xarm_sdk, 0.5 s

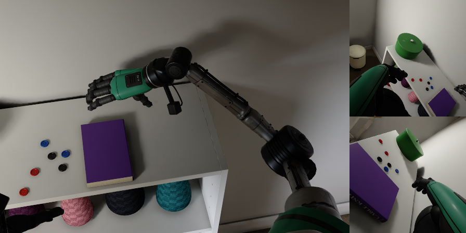R 611 -341 73, 34 -6 -94, 68 71 20, 96, tips 15 -28 113, 21 122 114, 4 122 115, -13 123 112, -29 119 90. L 480 69 287, 13 -81 -57, -89 -35 29, 96, tips 15 12 123, 21 -106 124, 4 -106 125, -13 -107 122, -28 -104 102. Camera 33 301 1104, 34 -52 -78, -83 -56 1
right.set_servo_cartesian([611.0, -340.8, 73.1, 168.0, 16.2, 133.0])
right.set_gripper_position(850)
right.move_thumb(15.4, -27.8, 113.5)
right.move_index(20.9, 121.5, 114.0)
right.move_middle(3.8, 121.7, 115.2)
right.move_ring(-12.6, 122.6, 111.6)
right.move_little(-29.0, 118.6, 90.4)
left.set_servo_cartesian([479.8, 68.9, 287.3, 153.4, -50.2, -47.6])
left.set_gripper_position(850)
left.move_thumb(15.0, 12.0, 123.1)
left.move_index(21.1, -105.6, 124.2)
left.move_middle(4.0, -106.2, 125.3)
left.move_ring(-12.6, -106.9, 121.5)
left.move_little(-28.1, -104.4, 102.2)

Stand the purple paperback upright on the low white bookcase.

right.set_servo_cartesian([601.8, -314.6, 65.5, 169.0, 14.1, 133.3])
right.move_thumb(15.2, -27.9, 113.5)
right.move_index(20.9, 120.8, 114.0)
right.move_middle(3.8, 121.2, 115.6)
right.move_ring(-12.6, 123.0, 111.0)
left.set_servo_cartesian([479.9, 69.0, 287.3, 153.4, -50.2, -47.6])
